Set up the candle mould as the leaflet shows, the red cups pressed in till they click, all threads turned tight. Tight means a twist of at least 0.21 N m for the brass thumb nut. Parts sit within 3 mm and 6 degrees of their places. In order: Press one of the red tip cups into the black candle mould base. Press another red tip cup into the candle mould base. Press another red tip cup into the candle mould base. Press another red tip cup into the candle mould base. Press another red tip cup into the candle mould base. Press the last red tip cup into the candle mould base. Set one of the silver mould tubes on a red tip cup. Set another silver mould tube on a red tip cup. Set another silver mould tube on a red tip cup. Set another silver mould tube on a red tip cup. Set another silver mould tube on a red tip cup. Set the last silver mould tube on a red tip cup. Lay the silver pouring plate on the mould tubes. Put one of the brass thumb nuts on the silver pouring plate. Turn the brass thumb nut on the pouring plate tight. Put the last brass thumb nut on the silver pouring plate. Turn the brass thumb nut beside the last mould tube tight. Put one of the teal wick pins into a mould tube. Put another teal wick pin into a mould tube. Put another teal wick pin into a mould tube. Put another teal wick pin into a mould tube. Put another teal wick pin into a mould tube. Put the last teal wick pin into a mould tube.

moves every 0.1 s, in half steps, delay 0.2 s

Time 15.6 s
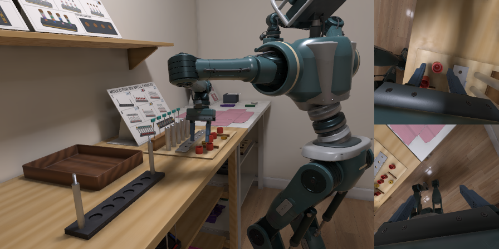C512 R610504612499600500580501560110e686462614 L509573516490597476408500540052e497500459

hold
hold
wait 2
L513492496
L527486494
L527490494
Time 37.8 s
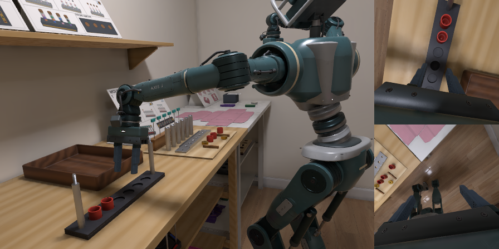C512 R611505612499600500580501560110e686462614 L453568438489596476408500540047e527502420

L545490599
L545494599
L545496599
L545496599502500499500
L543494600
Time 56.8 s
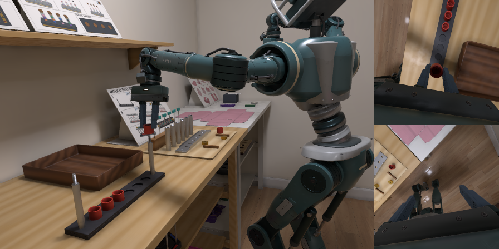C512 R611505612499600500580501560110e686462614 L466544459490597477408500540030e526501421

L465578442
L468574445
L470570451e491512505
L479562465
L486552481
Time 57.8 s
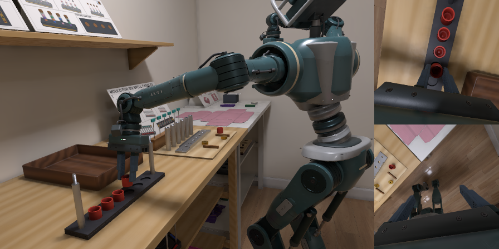C512 R611505612499600500580501560110e686462614 L452575436490597477408500540030e526502421

hold
L500514500
L500528500
L500524500
L502512499
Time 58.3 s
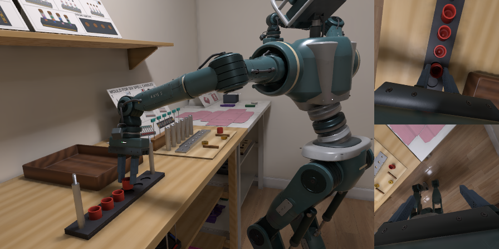C512 R611505612499600500580501560110e686462614 L452578436490597477408500540030e525502422

L502508499
L500510500
L500512500
L500516500
L500522500
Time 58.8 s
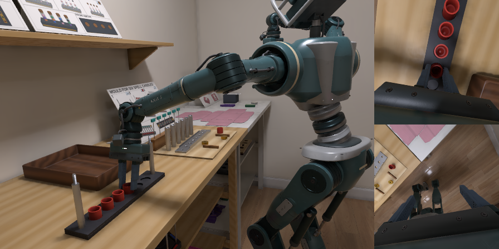C512 R611505612499600500580501560110e686462614 L452581436490597477408500540030e524502422

L500528500
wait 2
L501528502
hold
L501524502
L501512502
L500500500
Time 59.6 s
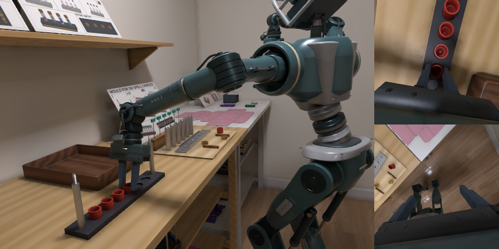C512 R611505612499600500580501560110e686462614 L452581436489596476408499540030e524502423

L501494502
hold
hold
hold
L500498500500500500500
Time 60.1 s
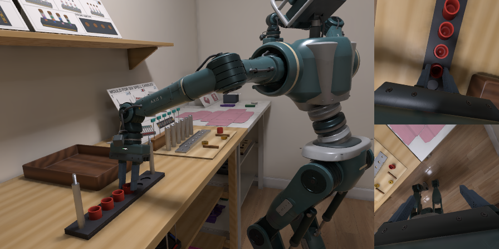C512 R610504612499600500580501560110e686462614 L452581436489597477408499540030e524502422

hold
hold
hold
L500500500
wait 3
L500500500500500500510
L500500500500500500507
hold
hold
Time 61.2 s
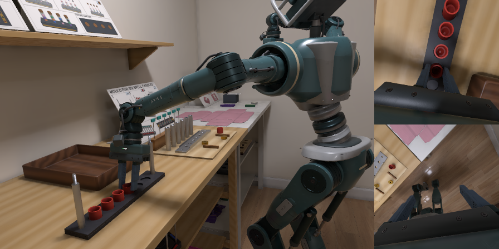C512 R611505612499600500580501560110e686462614 L452581436489597477408499540036e524502422

L500500500500500500510
L502478506
L507444515499502498500
L515428535499504498500
L521430563502506499500
L526434578502508499500
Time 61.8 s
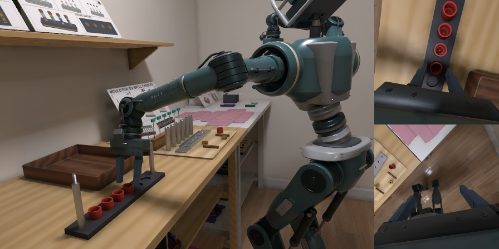C512 R610505612499600500580501560110e686462614 L453575437489597477409500541047e525501421

L527434582501508498500e495502504
L527436582501508498500e485506511
L528436584502508499500e479510515
L531448589500508500500
L533464593499508498500
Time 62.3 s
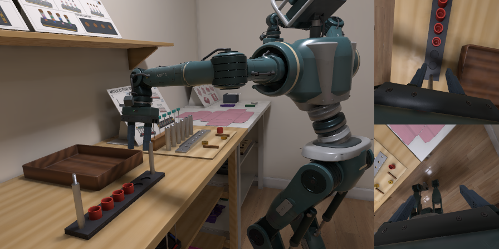C512 R611505612499600500580501560110e686462614 L460556457488597479412500547047e525501422

L532482599501508498500
L535498602502508499500
L535506602502508499500
L535508602501508498500
L536508604501508498500
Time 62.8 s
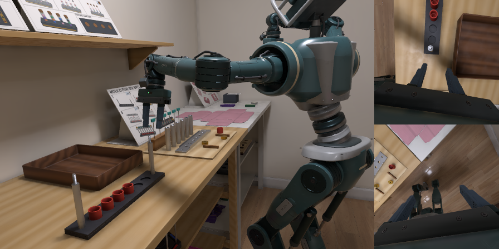C512 R611505612499600500580501560110e686462614 L469548484487597480416500554047e515502431

L535508602502508499500
L535508602504508499500
L535508602502508499503
L535508602502508499500
L535508602501508498500e469502589
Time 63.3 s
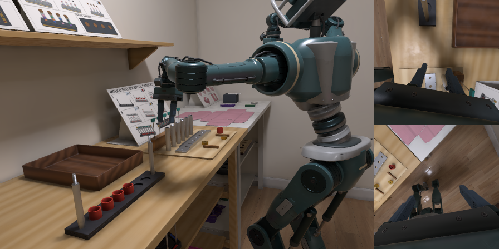C512 R611505612499600500580501560110e686462614 L479550513487598483420500560047e502505449

L535508602501508498500e475500597
L536506604502508499500
L535508602502508499500
L535506602502510499500
L535508602502510499500
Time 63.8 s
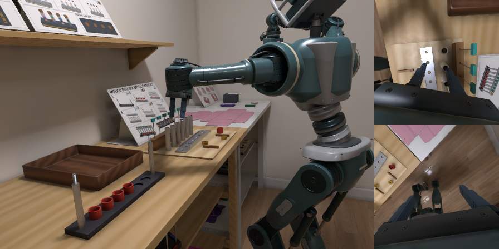C512 R611505612499600500580501560110e686462614 L488552541487598484425501566050e493507475

L535508602502508499500
L535508602502508499500
L535506602502508499500
L536506604502508499500
L535508602504508499500e540496590
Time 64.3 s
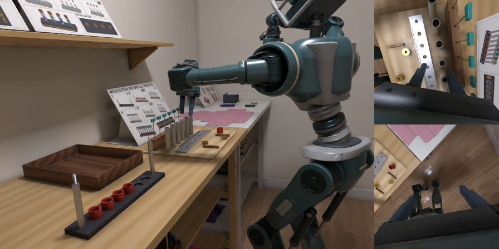C512 R610505612499600500580501560110e686462614 L498554570486598486431501572050e495509503

L519512603504510499500e546490590
L495520600502510499500
L479538588502508499500
L474558571502508499500
L477568549
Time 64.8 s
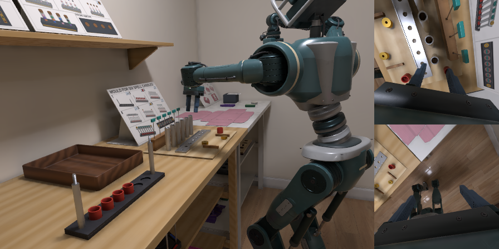C512 R611505612499600500580501560110e686462614 L504557599486598488437501578050e507508530

L486562529502504501500
L490548514
L493534504
L498518501
L498506501500500500500
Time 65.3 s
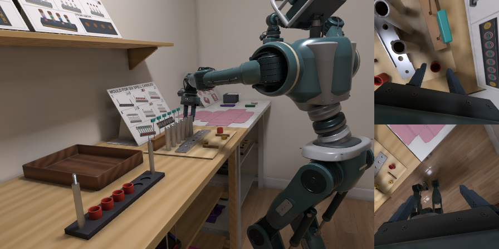C512 R611505612499600500580501560110e686462614 L500572611486598489440500580050e519514542

hold
hold
L502502499
L504514499
L506526498500502500490
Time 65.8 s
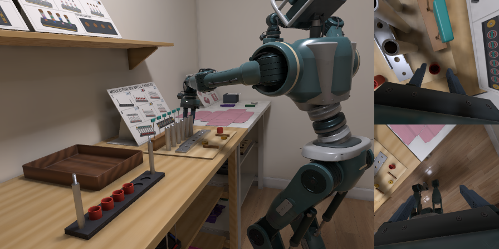C512 R611505612499600500580501560110e686462614 L499575611486598490441500580050e520515543

L506530498
L504524499
L502514499
hold
hold
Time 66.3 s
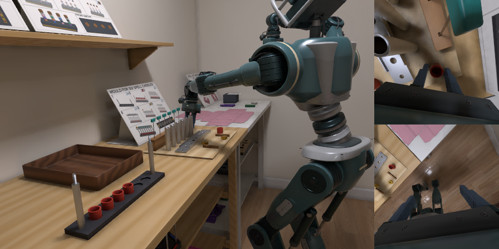C512 R611505612499600500580501560110e686462614 L500581611486598490441500581040e520518542

L500500500500500500479
hold
hold
hold
hold
hold
